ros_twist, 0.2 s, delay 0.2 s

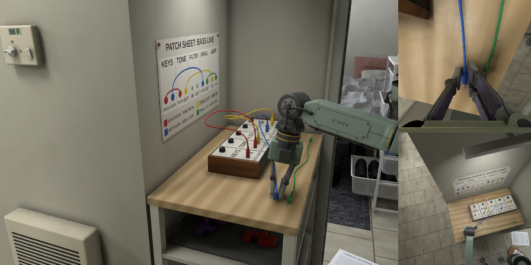R 489 366 20, 10 10 -99, -92 -37 -13, 11. Base. Camera 145 1173 484, 57 -75 -32, -80 -60 -3

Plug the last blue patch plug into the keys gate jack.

twist: {linear: {x: 0.006, y: -0.020, z: 0.063}, angular: {x: 0.05, y: 0.06, z: 0.68}}
gripper: {position: 0.000}
cmd_vel: {linear: {x: 0.000, y: 0.000}, angular: {z: 0.00}}
